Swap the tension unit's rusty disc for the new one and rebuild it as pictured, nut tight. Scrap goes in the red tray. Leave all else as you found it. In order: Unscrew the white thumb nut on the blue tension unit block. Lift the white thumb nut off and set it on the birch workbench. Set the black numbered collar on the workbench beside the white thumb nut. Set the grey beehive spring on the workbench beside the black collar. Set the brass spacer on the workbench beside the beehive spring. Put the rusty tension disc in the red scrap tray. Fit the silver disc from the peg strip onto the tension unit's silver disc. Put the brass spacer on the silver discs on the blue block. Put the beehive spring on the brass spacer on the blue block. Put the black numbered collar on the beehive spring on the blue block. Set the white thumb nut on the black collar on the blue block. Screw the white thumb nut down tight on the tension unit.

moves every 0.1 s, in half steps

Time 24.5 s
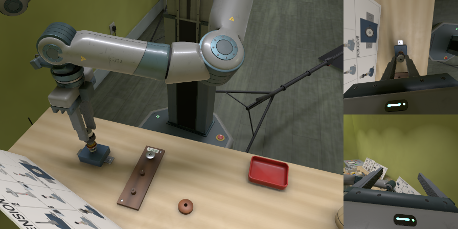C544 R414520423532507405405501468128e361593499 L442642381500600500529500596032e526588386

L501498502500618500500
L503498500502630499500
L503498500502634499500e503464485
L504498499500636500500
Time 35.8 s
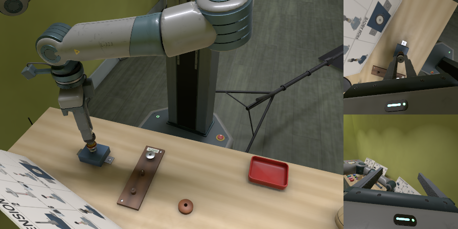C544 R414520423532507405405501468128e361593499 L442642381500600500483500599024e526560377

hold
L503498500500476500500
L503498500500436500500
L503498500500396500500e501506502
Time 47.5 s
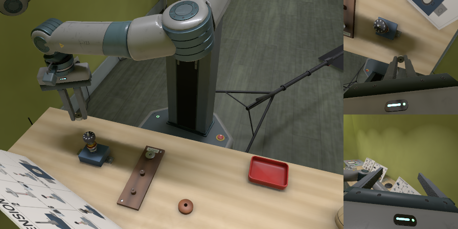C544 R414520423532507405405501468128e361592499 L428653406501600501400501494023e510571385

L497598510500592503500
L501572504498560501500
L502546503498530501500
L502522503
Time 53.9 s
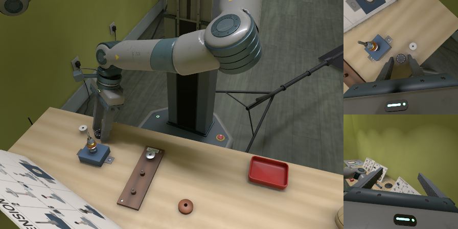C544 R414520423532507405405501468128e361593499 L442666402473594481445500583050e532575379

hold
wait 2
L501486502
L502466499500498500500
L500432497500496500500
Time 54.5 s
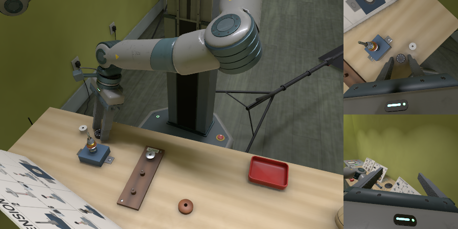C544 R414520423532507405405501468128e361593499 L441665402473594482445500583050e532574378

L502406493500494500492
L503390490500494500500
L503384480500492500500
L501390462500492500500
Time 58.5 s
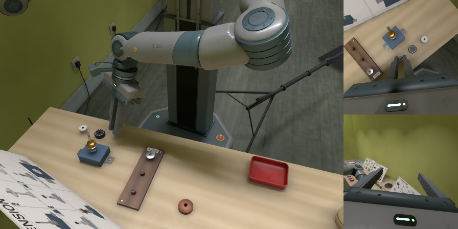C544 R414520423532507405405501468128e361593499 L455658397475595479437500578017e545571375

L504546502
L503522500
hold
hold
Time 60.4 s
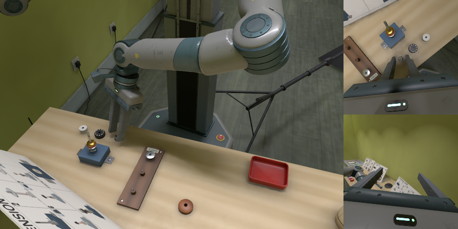C544 R414520423532507405405501468128e361593499 L455662397475595479437500578036e545572376

L493388491
L488384484500498500500
L474390470
L462408454
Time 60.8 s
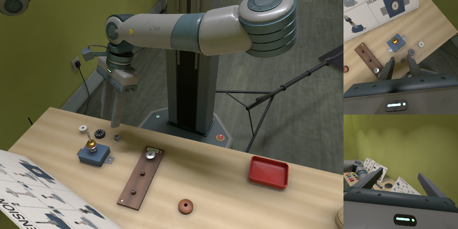C544 R414520423532507405405500468128e361593499 L453643395475594479436500577045e545560373

L444444434500498500500
L438486427e460480503
L445526436500498500500
L463552455500498500500
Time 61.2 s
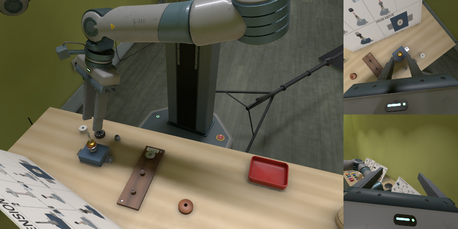C544 R414520423532507405405501468128e361593499 L443638383476595479436500577045e539555373

L483562478
L497560492
L502550499
L503542500
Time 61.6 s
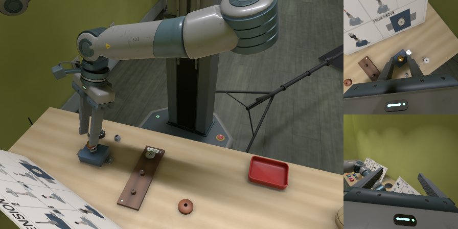C544 R414520423532507405405501468128e361592499 L441648380476595479435500576045e537561374

L503528500
L501514502
hold
hold
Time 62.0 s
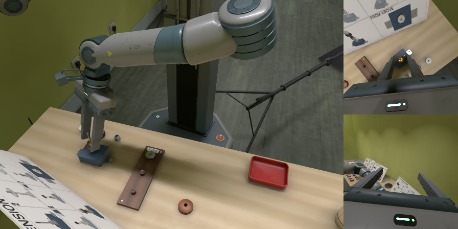C544 R414520423532507405405501468128e361593499 L441652380476595479435500576045e537563375

hold
L503496500
L504496499500500500466
hold
hold
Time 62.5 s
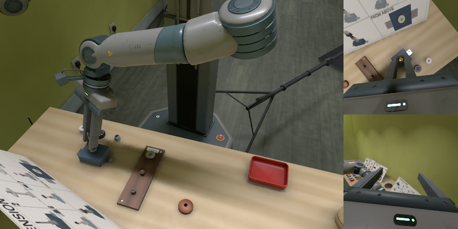C544 R414520423532507405405501468128e361593499 L441652380476595479435500576021e537563375

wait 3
L501486502
L502474503
L501456502
L502446503
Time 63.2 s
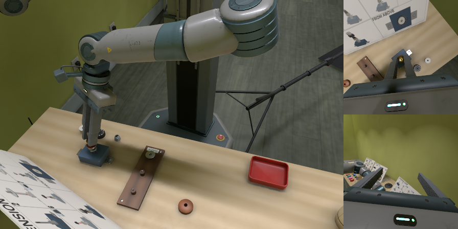C544 R414520423532507405405501468128e361593499 L441649380476595479435500576021e537561374

L503438500
L508438504
L531444514
L559452528500498500500
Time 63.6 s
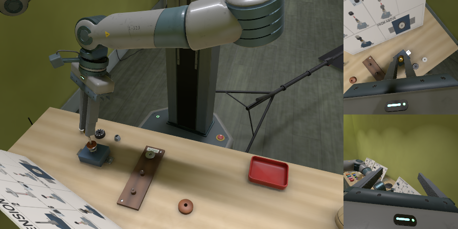C544 R414520423532507405405501468128e361593499 L442639381476595479435500576021e539555373

L592468540500496500500
L611490548500494500500
L611530548502494499500
L597570544502494499500
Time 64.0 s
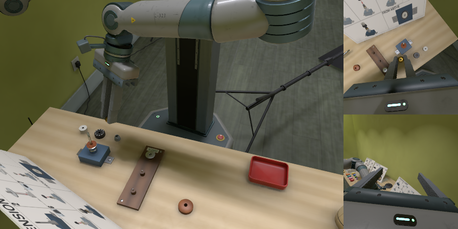C544 R414520423532507405405500468128e361593499 L458636388476594478433500574021e552554372

L571604533502494499500
L548622523502494499500
L528620514
L515608506500496500500
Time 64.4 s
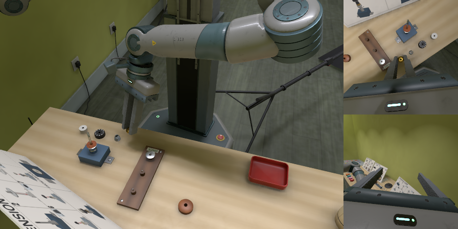C544 R414520423532507405405500468128e361593499 L467652392477595478431500572021e558567374

L508578504
L504550502
L502522503
hold
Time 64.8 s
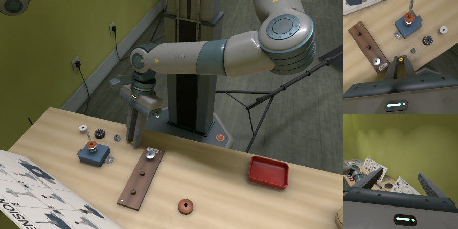C544 R414520423532507405405500468128e361593499 L468666392477595478430500571021e558574376

L501502502
hold
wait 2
L503498500500500500518
hold
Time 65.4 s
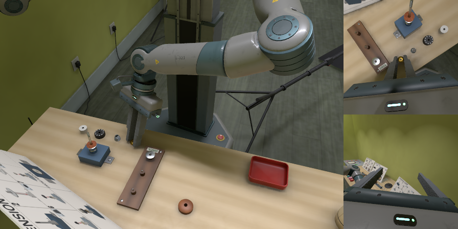C544 R414520423532507405405500468128e361593499 L468666392477595478430500571023e558574376

hold
L501498502
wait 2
L501480502
L500458500498502501500
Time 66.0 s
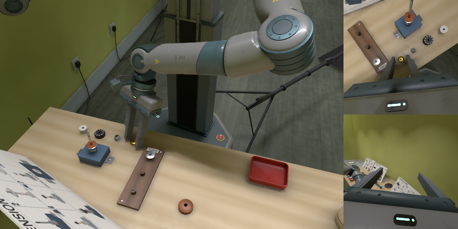C544 R414520423532507405405501468128e361593499 L468665392477595478430500571039e558574376

L496424498
L492398496498504501511
L479380493
L467378487500504500500
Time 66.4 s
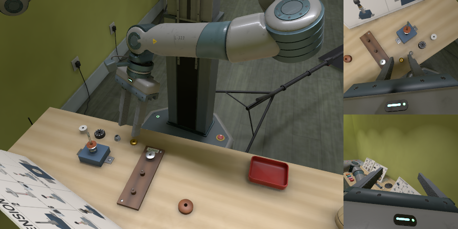C544 R414520423532507405405500468128e361593499 L466648391476594477431500573050e558565373

L442394477500506500500e457424487
L420418466498506501500e441438492
L399456457498506501500
L393494454
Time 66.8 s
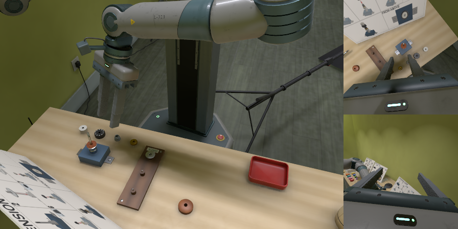C544 R414520423532507405405500468128e361593499 L453636386475594478434500575050e549554372

L409530461498504501500
L435552472500504503500
L466558486
L488554494
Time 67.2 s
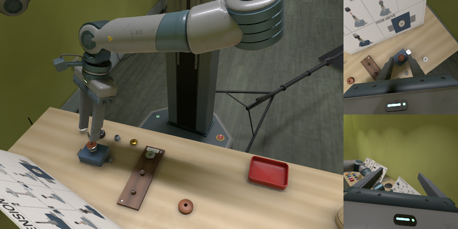C544 R414520423532507405405501468128e361592499 L442644381474594479435500576050e539558373

L500548500
L503544500
L501538502
L501532502
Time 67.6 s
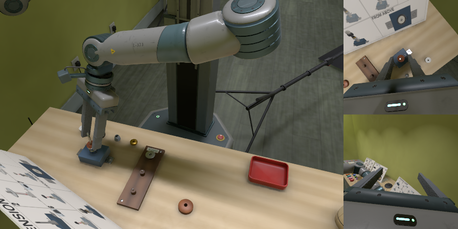C544 R414520423532507405405500468128e361592499 L442651381474594478435500576050e538563374

hold
hold
L504500502
L504500502
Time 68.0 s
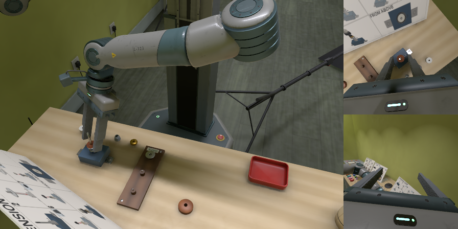C544 R414520423532507405405501468128e361593499 L442653381474594478435500576050e538565375

hold
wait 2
L500500500500500500466
hold
hold
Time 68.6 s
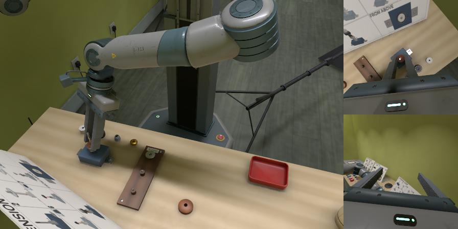C544 R414520423532507405405501468128e361593499 L442654381474594478435500576027e538565375

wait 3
L503486500
L503472500
L503452500
L501438502
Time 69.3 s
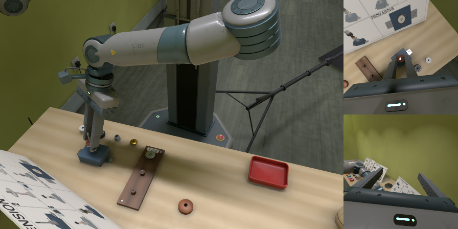C544 R414520423532507405405501468128e361593499 L442650381474594478435500576026e539563374

L501430502
L505430504
L515440513
L527454522
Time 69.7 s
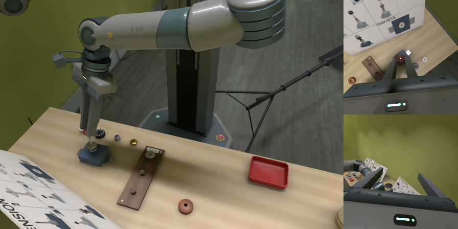C544 R414520423532507405405501468128e361593499 L442639381474594478435500576026e540556373

L526470520
hold
hold
hold
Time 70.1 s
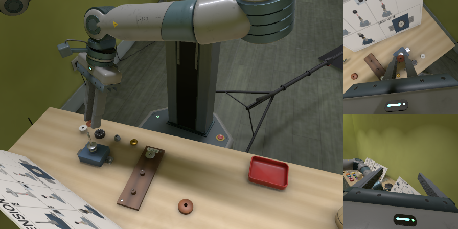C544 R414520423532507405405500468128e361593499 L445636384474594478435500576026e542554372

hold
L520494497500496500500
L545490493500490500500
L582490485500484500500
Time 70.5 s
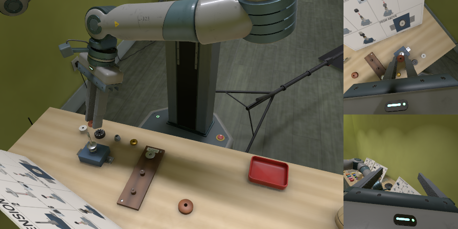C544 R414520423532507405405501468128e361593499 L447635383474594478434500575026e544554372

L611492480500478500500
L630494475502474499500
L640496475502472499500
L642498474502472499500e620490508
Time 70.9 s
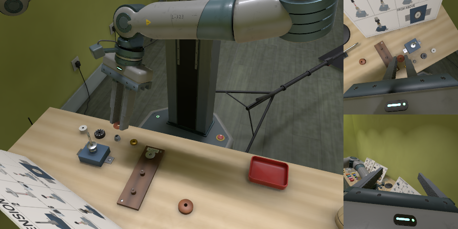C544 R414520423532507405405500468128e361593499 L467634379477594475424499565026e562553371

L642498474502472499500
L640498475502472499500
L640498475502472499500
L640500475502472499500
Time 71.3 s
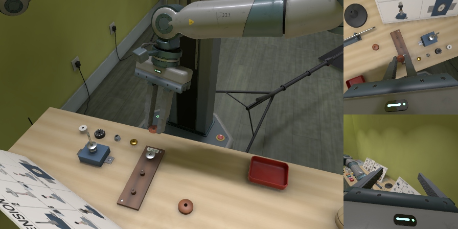C544 R414520423532507405405500468128e361593499 L490634375482594472415499552026e583552375

L642500474502472499500
L642500474503472498500
L640498475502474496500
L640498475500474497500
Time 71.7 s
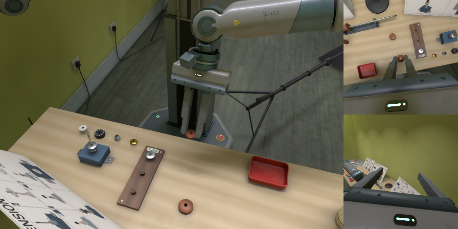C544 R414520423532507405405500468128e361593499 L514634370487595471407499538026e605551383

L638498476500472497500
L640502475502470499500
L638506476502470499500
L638518476502470499500
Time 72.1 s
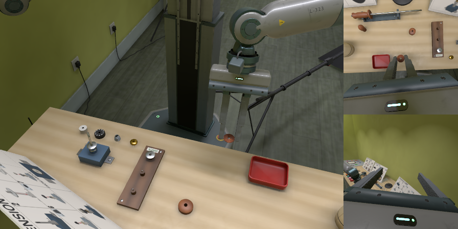C544 R414520423532507405405500468128e361593499 L537635366492595470402499522026e624549395

L634532477502468499500
L622556479502468499500
L606576484500468497500
L575590490499472498500e507510509
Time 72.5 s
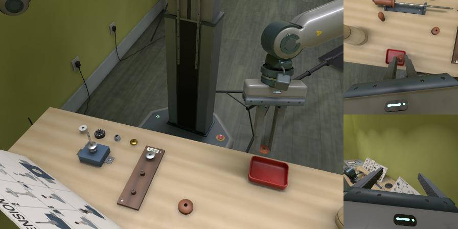C544 R414520423532507405405500468128e361593499 L558643362498596471400499504026e635549406

L546590495499476498500e491516492
L519568498
L506542501
L501518502500498500500
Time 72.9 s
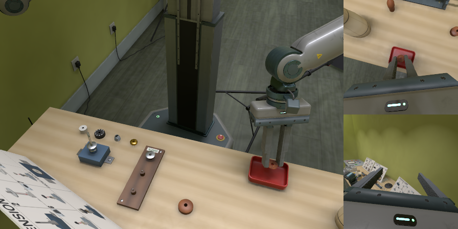C544 R414520423532507405405500468128e361593499 L564656361502595470400500493026e634552405

hold
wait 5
L500496503
L498496504
hold
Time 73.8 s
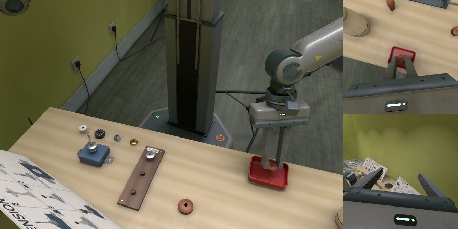C544 R414520423532507405405500468128e361593499 L564657361502596470400500493026e634552405

hold
hold
L500514503
L500530503
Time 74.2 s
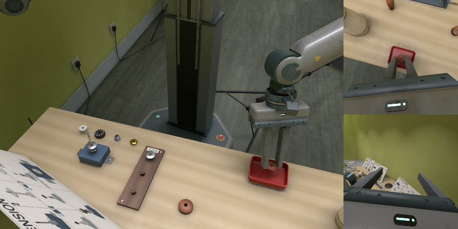C544 R414520423532507405405500468128e361593499 L564658361502596471400500493026e634552405

L500544503
L498544501
L500532503
hold
